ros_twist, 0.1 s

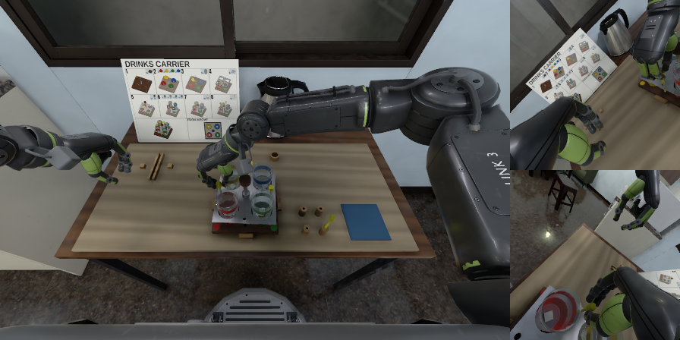R 411 103 134, -1 -1 -100, 2 100 -1, 11, tips 15 31 124, 24 56 125, 7 57 125, -10 42 58, -22 41 53. L 381 317 214, 0 0 -100, -97 26 0, 19, tips 15 -30 125, 24 -64 125, 7 -64 126, -10 -40 66, -21 -39 59. Base. Head 0 52. Camera 97 2 585, 62 0 -78, 0 -100 0

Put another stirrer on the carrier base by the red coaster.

right_twist: {linear: {x: 0.000, y: 0.000, z: 0.000}, angular: {x: 0.00, y: 0.00, z: 0.00}}
right_gripper: {position: 0.017}
right_thumb: {thumb_x: 0.000, thumb_y: 0.000, thumb_z: 0.000}
right_index: {index_x: 0.000, index_y: 0.030, index_z: 0.000}
right_middle: {middle_x: 0.002, middle_y: 0.012, middle_z: -0.001}
right_ring: {ring_x: 0.000, ring_y: -0.001, ring_z: 0.015}
right_little: {little_x: -0.005, little_y: -0.001, little_z: 0.013}
left_twist: {linear: {x: 0.000, y: 0.000, z: 0.000}, angular: {x: 0.00, y: 0.00, z: 0.00}}
left_gripper: {position: 0.019}
left_thumb: {thumb_x: 0.000, thumb_y: 0.000, thumb_z: 0.000}
left_index: {index_x: 0.000, index_y: 0.000, index_z: 0.000}
left_middle: {middle_x: 0.000, middle_y: 0.000, middle_z: 0.000}
left_ring: {ring_x: 0.000, ring_y: 0.000, ring_z: 0.000}
left_little: {little_x: 0.000, little_y: 0.000, little_z: 0.000}
cmd_vel: {linear: {x: 0.000, y: 0.000}, angular: {z: 0.00}}
head: {pan: 0.00, tilt: 0.00}
